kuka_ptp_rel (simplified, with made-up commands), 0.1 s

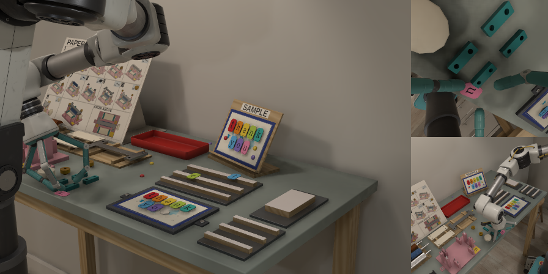R joints 74 -19 -110 68 -103 96 -7, 340 160 -6, 6 -42 -91, 12 -90 43, 45, tips 0 -29 167, 26 15 168, -25 14 168. Torso joints 455. Base. Camera -518 -753 510, 81 51 -29, 53 -85 0

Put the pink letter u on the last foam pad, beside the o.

PTP_REL {A1 0.14, A2 0.60, A3 -0.07, A4 1.02, A5 0.00, A6 -0.03, A7 0.43}
GRIP(45.3)
